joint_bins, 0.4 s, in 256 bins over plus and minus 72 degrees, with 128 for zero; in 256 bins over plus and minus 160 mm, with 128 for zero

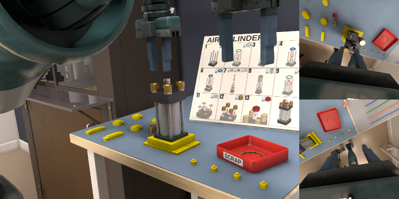R joints 126 62 -113 124 -72 89 -108, 361 -248 251, 1 0 -100, -23 -97 0, 78. L joints 101 22 -95 96 -80 89 -101, 443 46 212, 0 1 -100, 9 -100 -1, 32. Torso joints 417. Base. Camera -113 -530 310, 65 73 -22, 73 -68 -8

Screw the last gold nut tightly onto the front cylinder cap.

128 128 128 128 128 128 128 180 130 134 125 128 129 127 201 75 128 128 128 128
